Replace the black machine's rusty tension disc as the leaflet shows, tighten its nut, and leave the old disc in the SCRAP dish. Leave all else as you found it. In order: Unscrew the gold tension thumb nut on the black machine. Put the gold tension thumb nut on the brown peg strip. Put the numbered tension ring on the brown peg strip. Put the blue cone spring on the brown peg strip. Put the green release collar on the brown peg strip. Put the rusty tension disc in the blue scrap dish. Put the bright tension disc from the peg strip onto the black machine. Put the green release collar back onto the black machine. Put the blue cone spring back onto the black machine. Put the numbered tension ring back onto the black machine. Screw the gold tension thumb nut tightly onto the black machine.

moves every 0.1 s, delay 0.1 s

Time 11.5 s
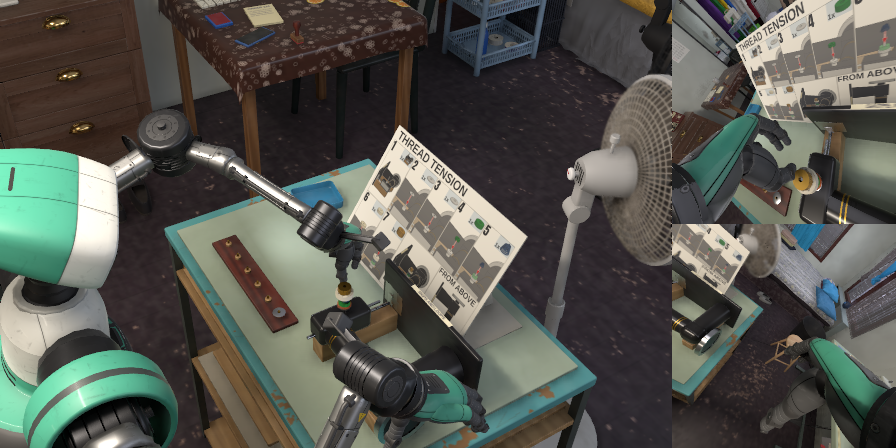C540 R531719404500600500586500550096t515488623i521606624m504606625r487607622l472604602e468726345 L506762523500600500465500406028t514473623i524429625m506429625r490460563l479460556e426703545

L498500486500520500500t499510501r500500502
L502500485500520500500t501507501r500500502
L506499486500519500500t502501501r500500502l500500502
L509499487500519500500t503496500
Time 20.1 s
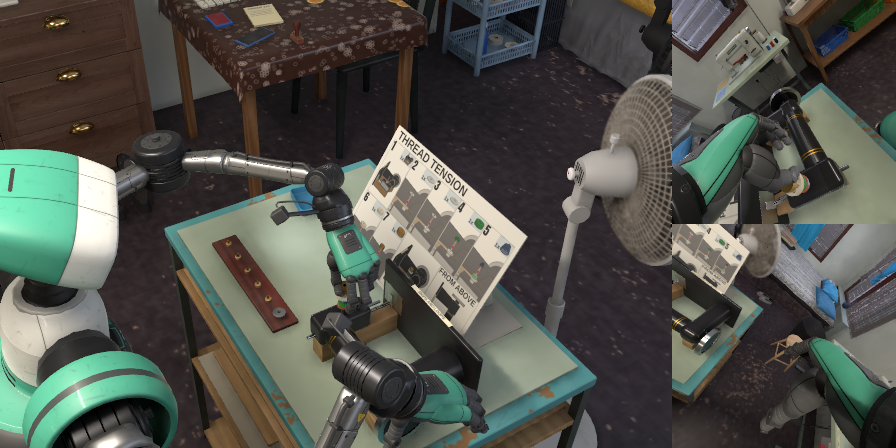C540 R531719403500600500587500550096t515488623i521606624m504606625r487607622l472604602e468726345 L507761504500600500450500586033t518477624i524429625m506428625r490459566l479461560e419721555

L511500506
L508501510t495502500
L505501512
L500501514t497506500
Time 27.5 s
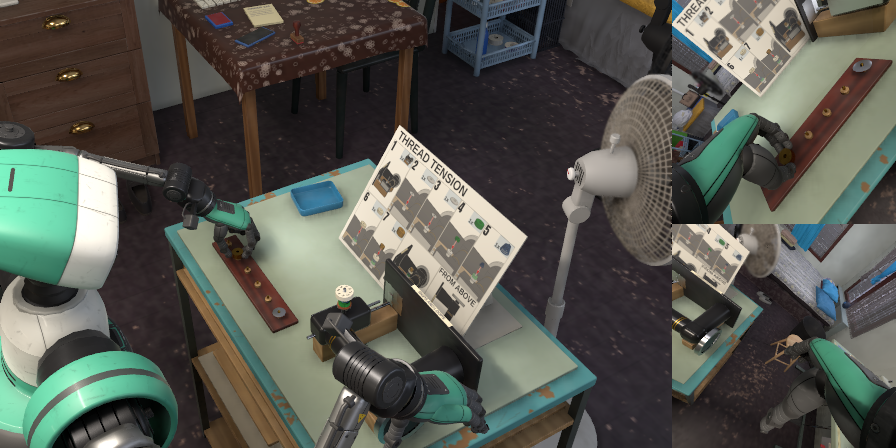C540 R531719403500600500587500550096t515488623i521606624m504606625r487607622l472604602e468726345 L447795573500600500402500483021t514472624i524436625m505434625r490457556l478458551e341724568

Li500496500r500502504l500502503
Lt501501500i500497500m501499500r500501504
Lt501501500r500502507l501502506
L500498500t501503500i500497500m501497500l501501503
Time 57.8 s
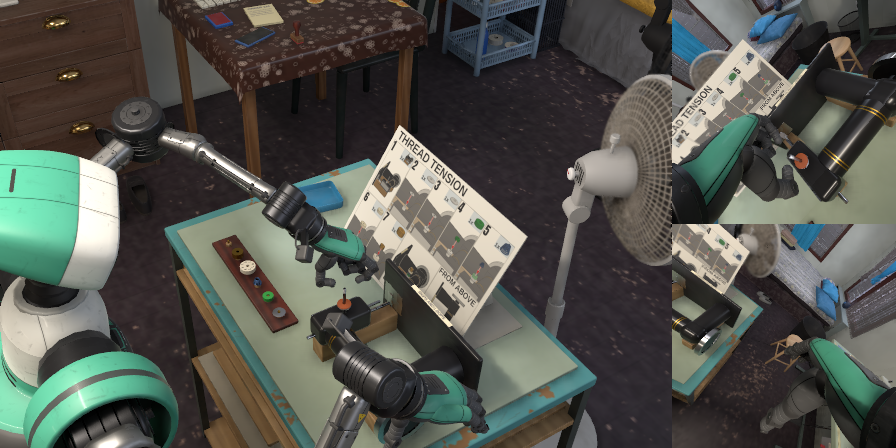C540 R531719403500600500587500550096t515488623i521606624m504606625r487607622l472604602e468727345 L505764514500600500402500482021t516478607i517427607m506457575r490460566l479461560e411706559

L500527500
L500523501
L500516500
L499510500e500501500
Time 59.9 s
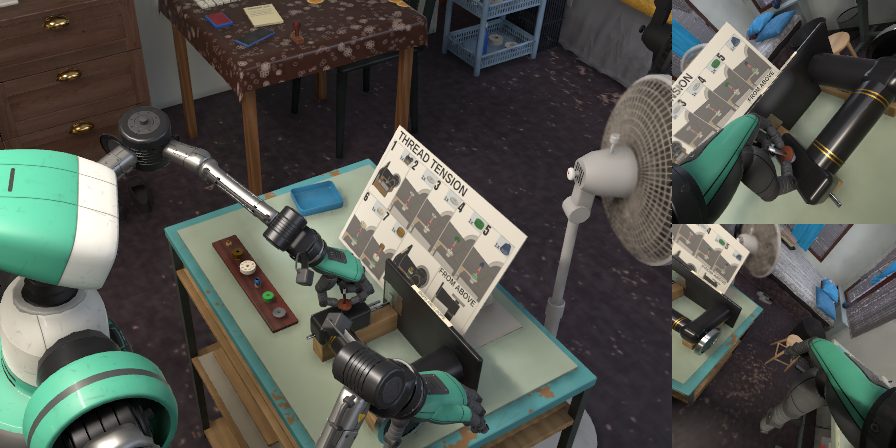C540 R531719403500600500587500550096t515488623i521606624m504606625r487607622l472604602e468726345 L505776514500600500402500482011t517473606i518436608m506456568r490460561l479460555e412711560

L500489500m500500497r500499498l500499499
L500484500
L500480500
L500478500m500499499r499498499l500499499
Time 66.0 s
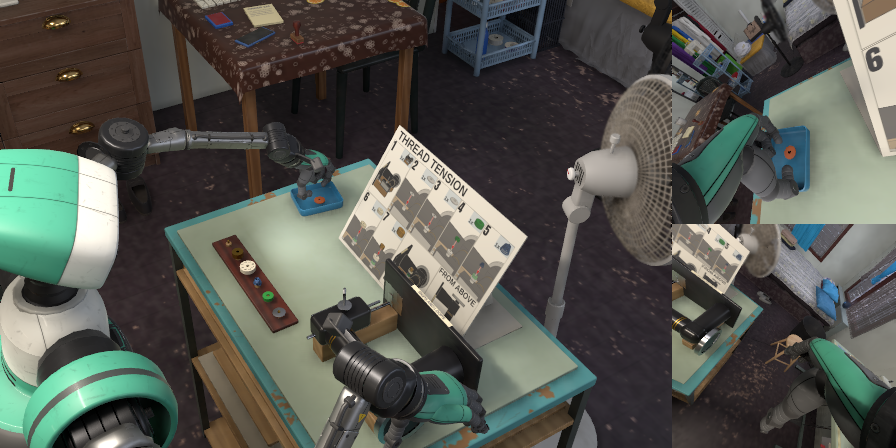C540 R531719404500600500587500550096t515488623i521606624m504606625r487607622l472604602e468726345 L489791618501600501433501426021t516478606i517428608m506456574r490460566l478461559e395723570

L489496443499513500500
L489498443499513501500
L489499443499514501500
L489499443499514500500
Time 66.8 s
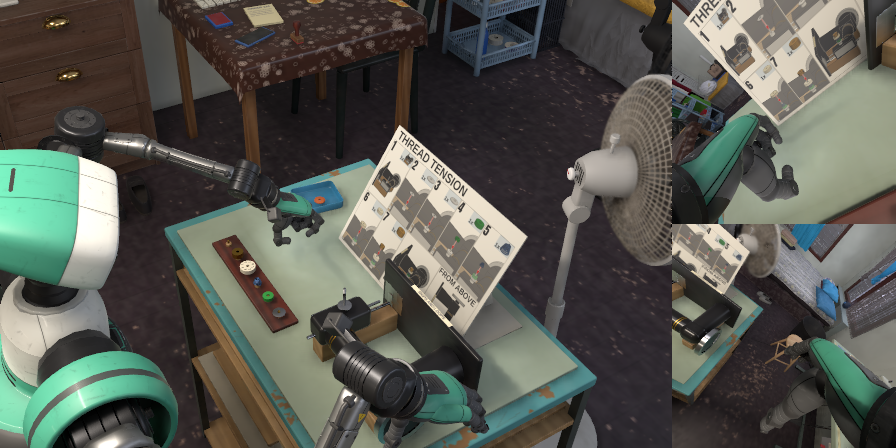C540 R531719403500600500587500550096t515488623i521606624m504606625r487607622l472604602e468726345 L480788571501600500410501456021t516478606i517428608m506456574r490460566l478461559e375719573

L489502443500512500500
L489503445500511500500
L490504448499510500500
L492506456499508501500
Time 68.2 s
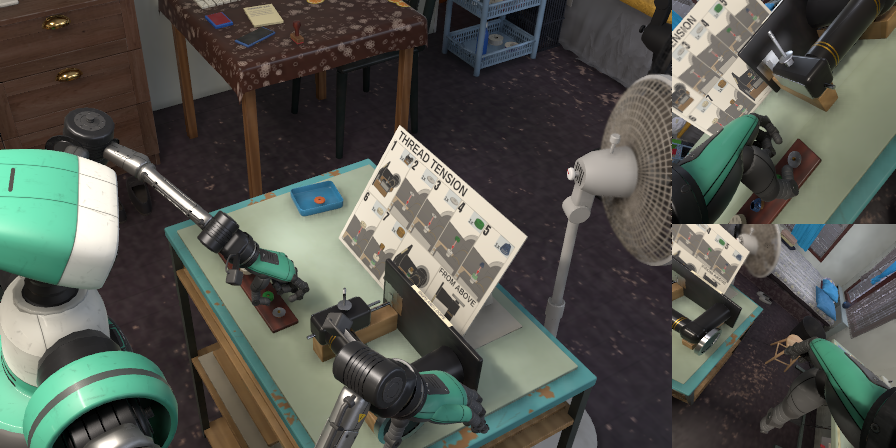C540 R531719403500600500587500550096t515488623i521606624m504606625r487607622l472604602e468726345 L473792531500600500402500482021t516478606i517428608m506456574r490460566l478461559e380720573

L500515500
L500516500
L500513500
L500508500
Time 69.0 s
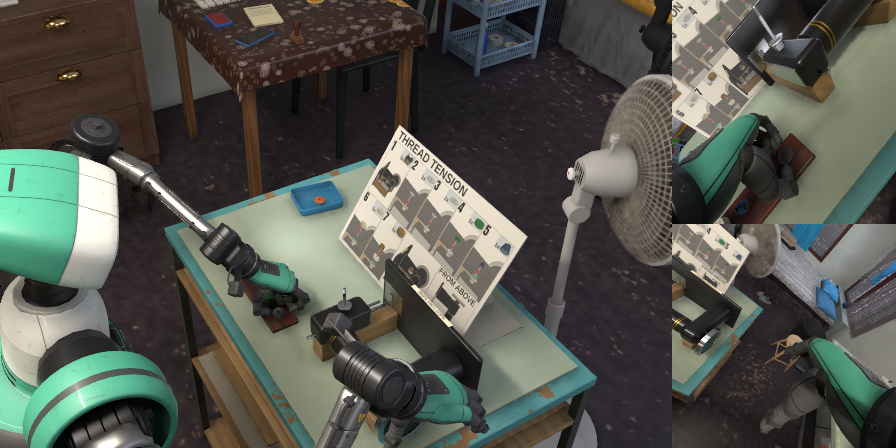C540 R531719403500600500587500550096t515488623i521606624m504606625r487607622l472604602e468726345 L473800531500600500402500482021t516478606i517428608m506456574r490460566l478461559e381724573

Lt501492500i501508500
Lt501488500i501512500
Li501511500
Lt500503500i500501500
Lt500503499i501502498m500500499
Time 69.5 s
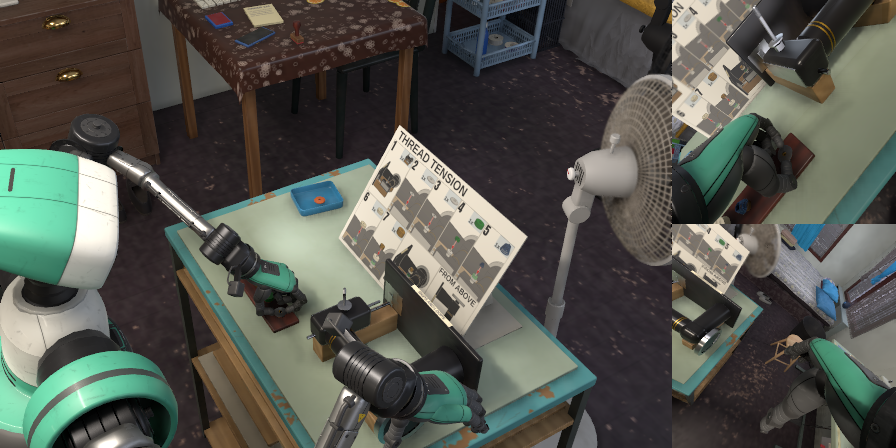C540 R531719403500600500587500550096t515488623i521606624m504606625r487607622l472604602e468726345 L473800531500600500402500482010t517472607i517436609m506456574r490460566l478461559e381724573

Lt500501498i501503497m500500497r500500497l501500497
hold
Lt500496499i500503500m500500497r500500497
Li500503500m500500497r500500497l501500498
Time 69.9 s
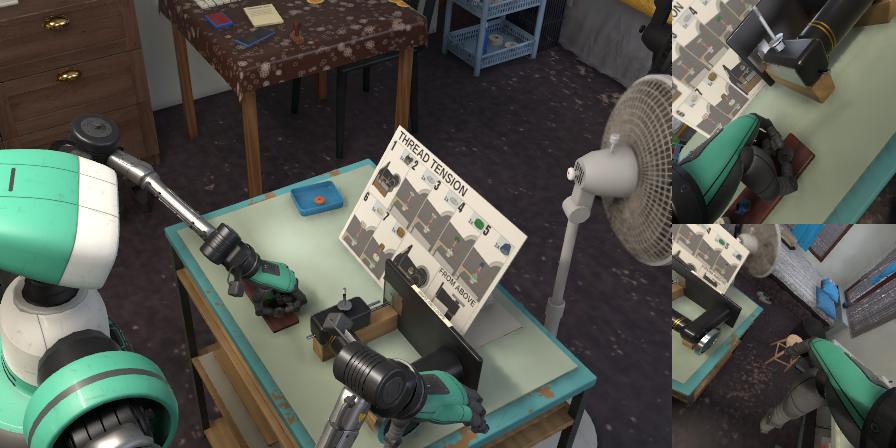C540 R531719403500600500587500550096t515488623i521606624m504606625r487607622l472604602e468726345 L473800531500600500402500482012t517474606i518437607m506456572r490460563l479461557e381724573

Li500504499m500500497l500500498
L500499500m500500497r500500497l500500498
L500495500m500500497r500499497l500499498
L500488500
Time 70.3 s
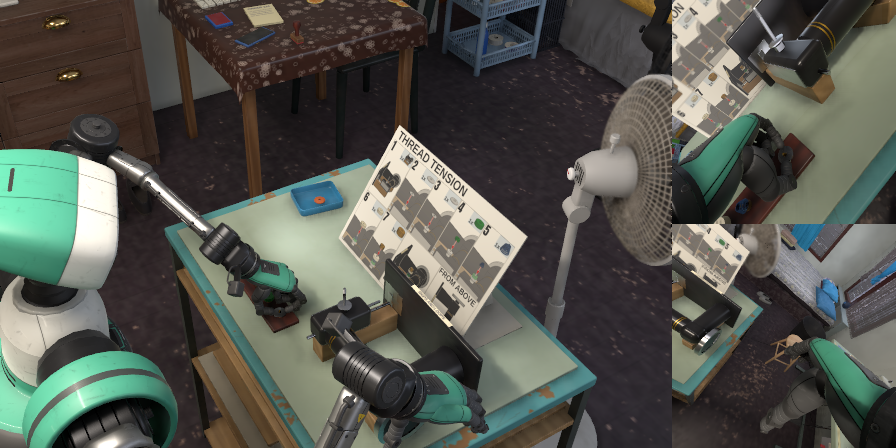C540 R531719403500600500587500550096t515488623i521606624m504606625r487607622l472604602e468726345 L473800531500600500402500482011t517472607i518436608m506456568r490460561l479461555e381724573

L500475500m500500497l500499498
L501463499e494484501
L505454496m500499499r500499499l500499499e500479499
L511450494e506478498
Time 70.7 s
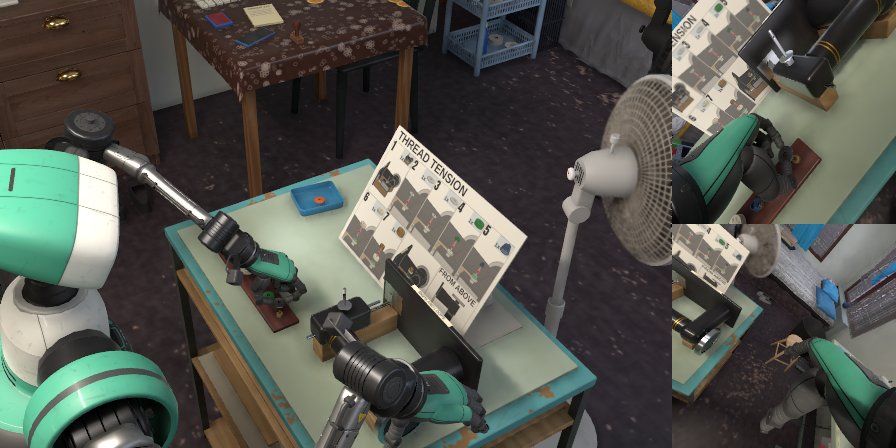C540 R531719403500600500587500550096t515488623i521606624m504606625r487607622l472604602e468726345 L473790531500600500402500482011t517472607i518436608m506456565r490459558l478460553e379720573

L519451490e516480496
L527455486e526479493
L534459483
L537465480500501500500
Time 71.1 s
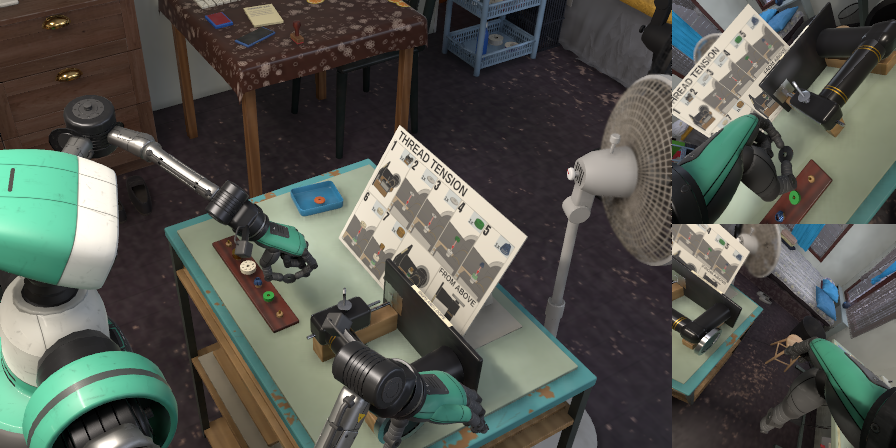C540 R531719403500600500587500550096t515488623i521606624m504606625r487607622l472604602e468726345 L480770527500600500402500482011t517472607i518436608m506455565r490458558l478459552e385711571

L539473479
L539480479
L535489482
L529496485e527497484
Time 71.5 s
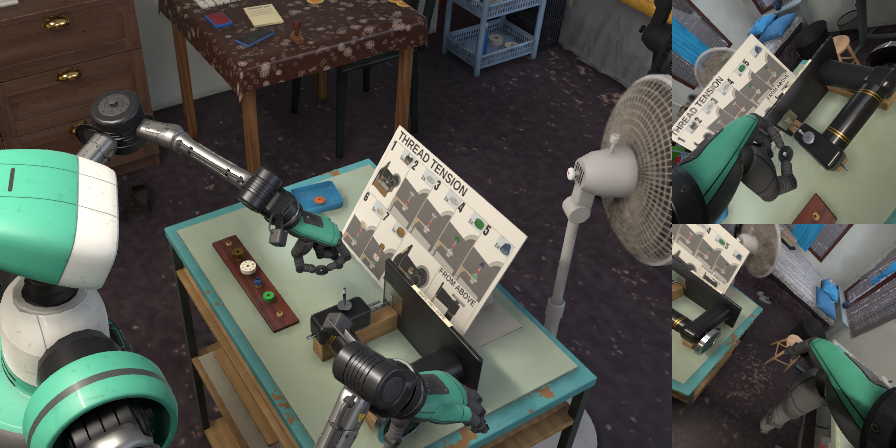C540 R531719403500600500587500550096t515488623i521606624m504606625r487607622l472604602e468726345 L496758519499600500401499483011t517472607i518436608m506455565r490458558l478459552e402706565

L518502491e517498489
L509504495
L503503499
hold
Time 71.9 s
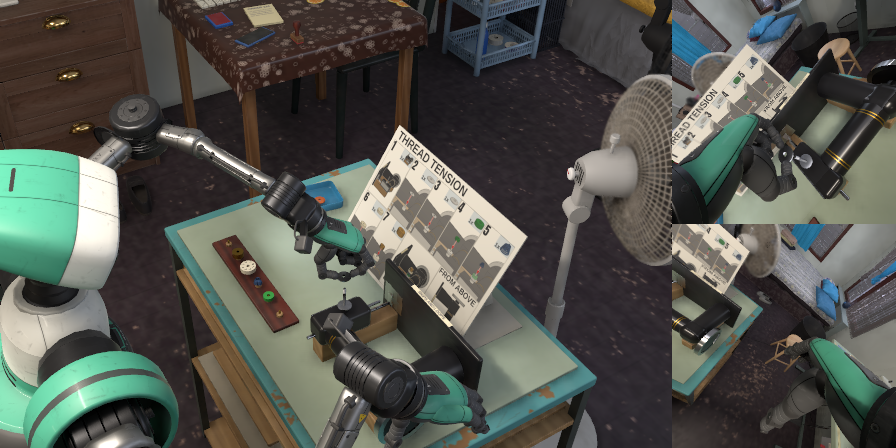C540 R531719403500600500587500550096t515488623i521606624m504606625r487607622l472604602e468726345 L505758514499600500401499483011t517472607i518436608m506455565r490458558l478459552e410705559

hold
hold
hold
L499505499
L499511499
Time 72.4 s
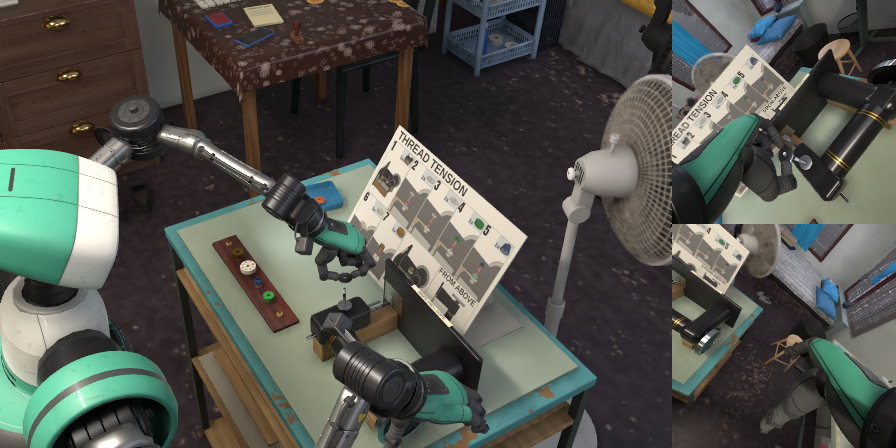C540 R531719403500600500587500550096t515488623i521606624m504606625r487607622l472604602e468726345 L505759514500600500401500483011t517472607i518436608m506455565r490458558l478459552e410705559

L499514500
L500513500
L500510501
L501507501
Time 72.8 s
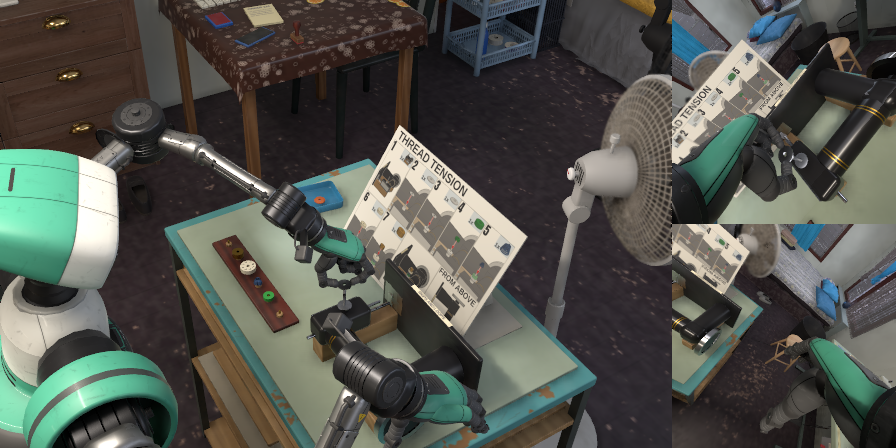C540 R531719403500600500587500550096t515488623i521606624m504606625r487607622l472604602e468726345 L505764514500600500401500483011t517472607i518436608m506455565r490458558l478459552e411707560

L501503501
L500502500
hold
L500500501500499500500
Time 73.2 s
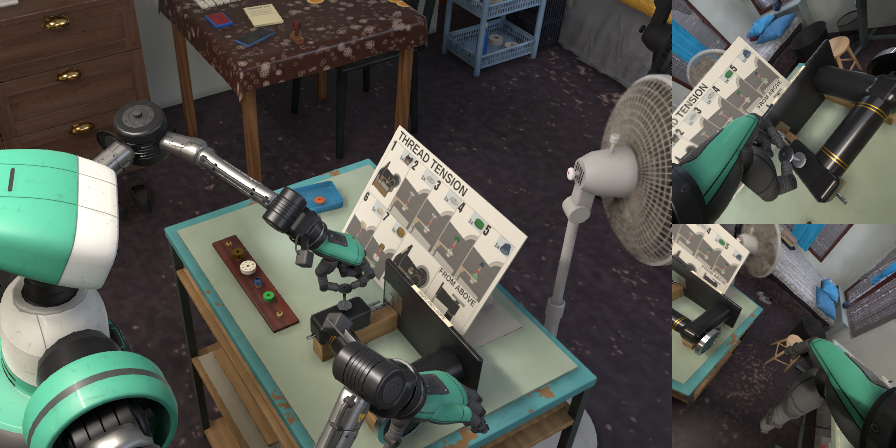C540 R531719403500600500587500550096t515488623i521606624m504606625r487607622l472604602e468726345 L505766514500600500401500483011t517472607i518436608m506455565r490458558l478459552e411708560

hold
hold
L500506500
L500512500
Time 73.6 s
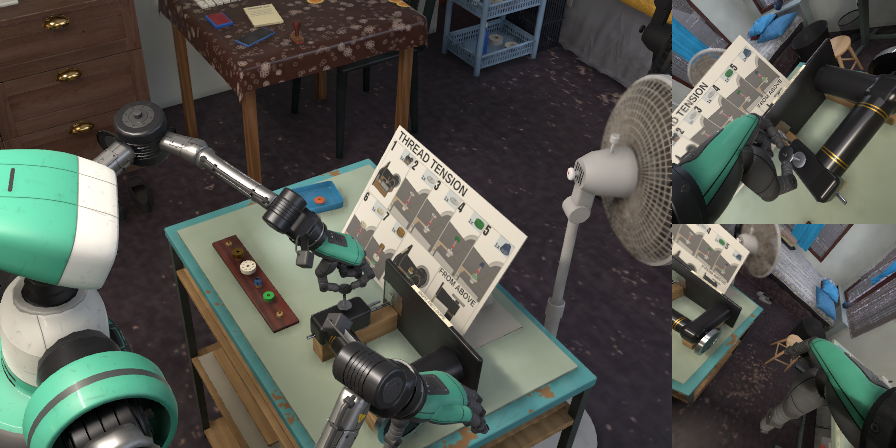C540 R531719403500600500587500550096t515488623i521606624m504606625r487607622l472604602e468726345 L505766514500600500402500482011t517472607i518436608m506455565r490458558l478459552e411708560

L500519500e503505499
L500521500t500499499i501504498
L500517500i500501500
L499511500t500501500i500499500
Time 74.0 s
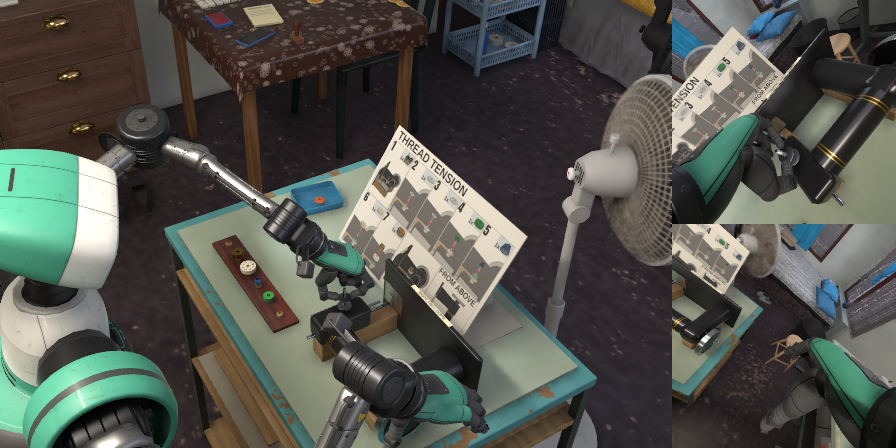C540 R531719403500600500587500550096t515488623i521606624m504606625r487607622l472604602e468726345 L505773514500600500402500482011t517472607i518436608m506455565r490458558l478459552e412711560

L499506500i500498500
Lt500503500i500498500
Lt500503501i500497500
Lt499506500i499493500m500500501r500500501l500501501
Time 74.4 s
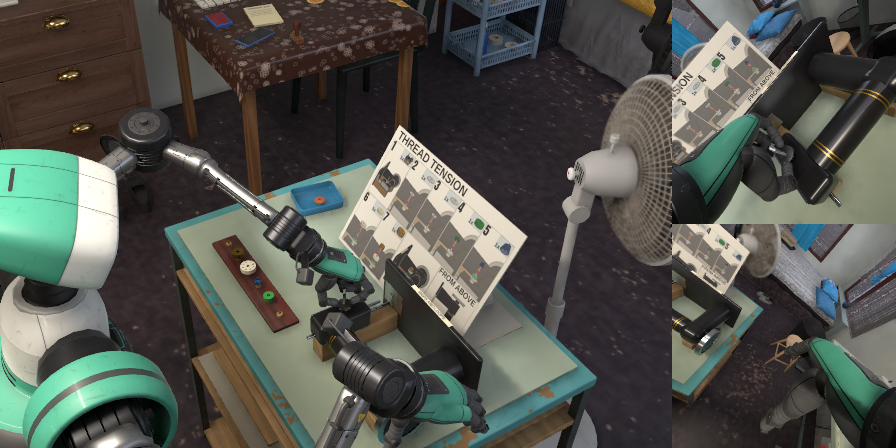C540 R531719403500600500587500550096t515488623i521606624m504606625r487607622l472604602e468726345 L505776514500600500402500482013t517473607i518435608m506455565r490458558l478459552e412712560

Lt499503500m500501505r500501504l500500503
L500499500m500501507l500500503
Li500499500m500501507l500501503
Lr500500502l500500503
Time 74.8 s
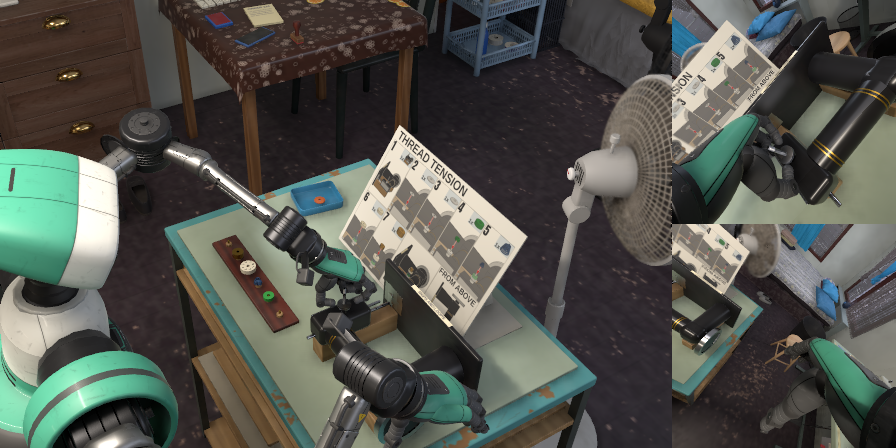C540 R531719403500600500587500550096t515488623i521606624m504606625r487607622l472604602e468726345 L505776514500600500402500482021t517478607i517428608m506456569r490459561l478459555e412712560

L500499500m500500503r500500502l500500502
L500494500r500500502l500500502
L500487500r500500502
L500477500r500500502
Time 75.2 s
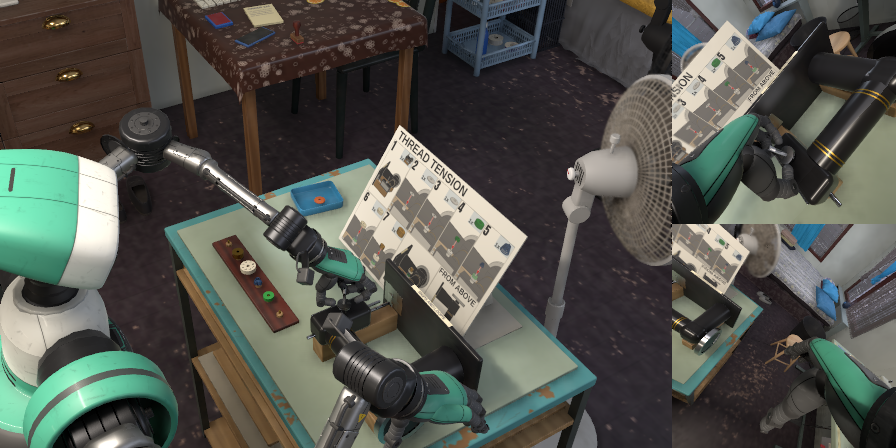C540 R531719403500600500587500550096t515488623i521606624m504606625r487607622l472604602e468726345 L505775514500600500402500482020t517478607i517428608m506457574r490459563l478459557e412712560

L499468500r500500502
L499466500l501500501e496484499
L499470500e497484498
L500478500l501501501
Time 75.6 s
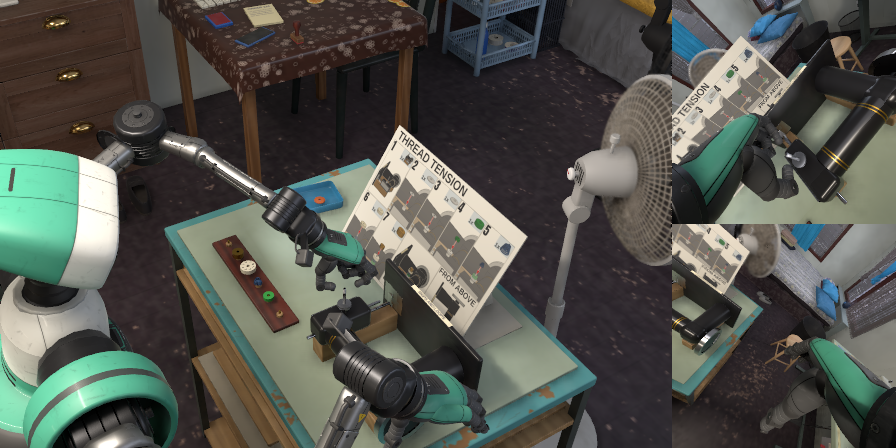C540 R531719403500600500587500550096t515488623i521606624m504606625r487607622l472604602e468726345 L505764514500600500402500482020t517478607i517428608m506457574r490459566l478460558e411707560

L500487500
L500494500
hold
hold
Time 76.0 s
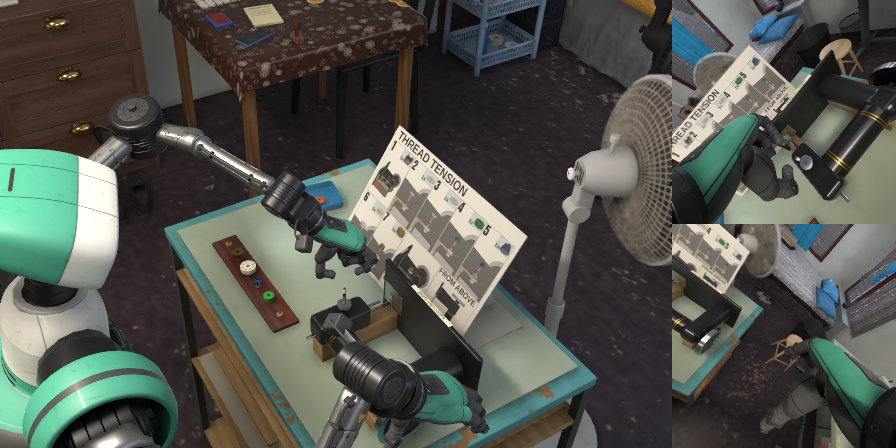C540 R531719403500600500587500550096t515488623i521606624m504606625r487607622l472604602e468726345 L505757515500600500402500482020t517478607i517428608m506457574r490459566l479461559e410704559

hold
Lt500500501i500499502m500500501
Lt501505508i500492510m499499511
Lt502517516i501480517m498490532
Lt499527515i503472513m499461546
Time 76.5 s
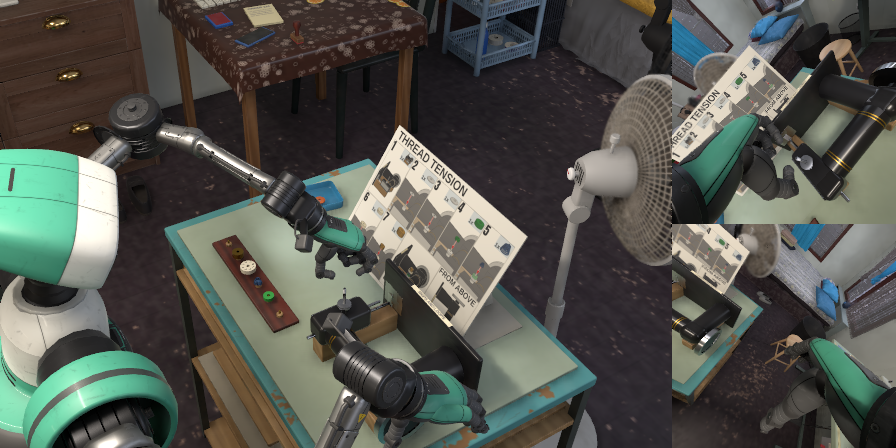C540 R531719403500600500587500550096t515488623i521606624m504606625r487607622l472604602e468726345 L505757515500600500402500482025t517480612i517423615m506457581r490459566l479461559e410704559

Lt500527508i506476505m501441538
Lt499519501i506488500m502455519
Lt498509499i504496499m502474502
Li502499500m500488500
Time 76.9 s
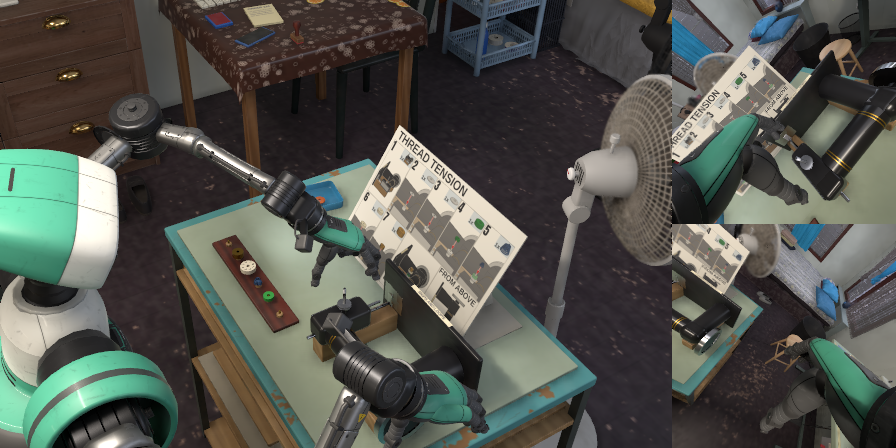C540 R531719403500600500587500550096t515488623i521606624m504606625r487607622l472604602e468726345 L505757514500600500402500482096t517510623i523395624m506403626r490459566l479461559e410704559

Lm500492500
L499499500t500492501i500507501m500506500
L496497502t500487501i500513501m500512500
L491495506t500485501i500512501m500512500
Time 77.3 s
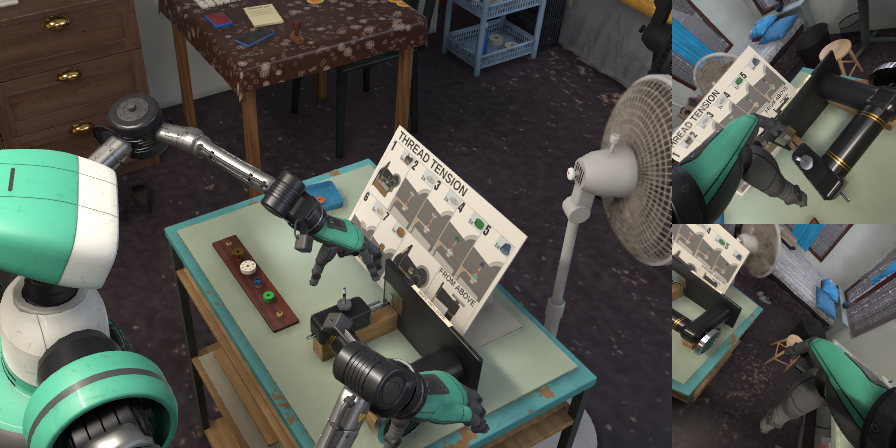C540 R531719403500600500587500550096t515488623i521606624m504606625r487607622l472604602e468726345 L505757515500600500402500482093t515508624i523399625m506399625r490459566l479461559e410704559

L481498513t500487500i500511500m500511500
L471503520t500487500i500511500m500512500
L463510526t500486500i500511500m500512500
L459515528t500487500i500511500m500512500e456509520
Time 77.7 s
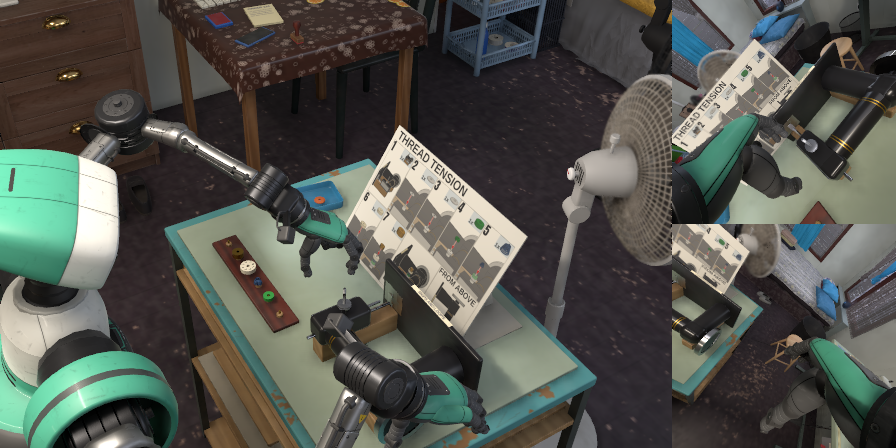C540 R531719403500600500587500550096t515488623i521606624m504606625r487607622l472604602e468726345 L496757521501600500402501482061t515490624i523415626m506414625r490459566l479461559e402705564

L459519528t500489500i500511500m500512500e454510517
L461523527t500501500i500504500m500504500e454513514
L462528525t500497499i500502499m500502499r500500499l500500499
L465532523t500500499i500503500m500503500r500501500l500500501
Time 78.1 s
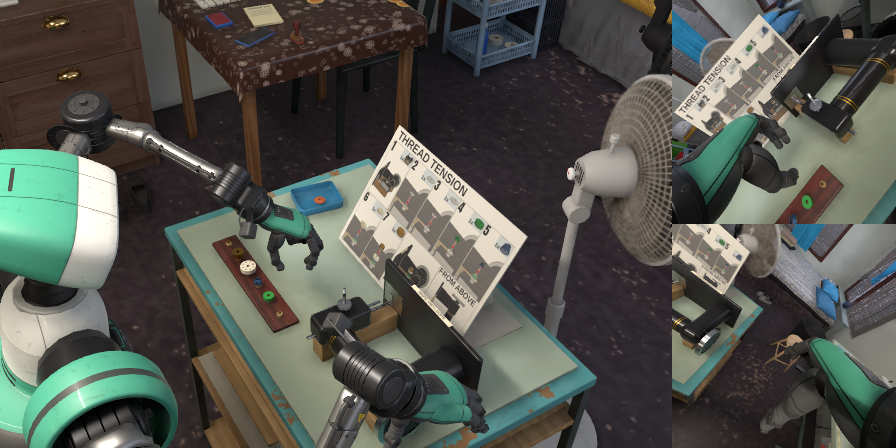C540 R531719403500600500587500550096t515488623i521606624m504606625r487607622l472604602e468726345 L479766532501600500402501482041t515481624i524425626m506425625r490459566l479461559e383710571

L470534520t500497500i500505500m500505500
L476536517t500497500r500500501l500500501
L484534511i500501500m500501500
L491529506t500493499i500503499m500502499r500500498l500500497
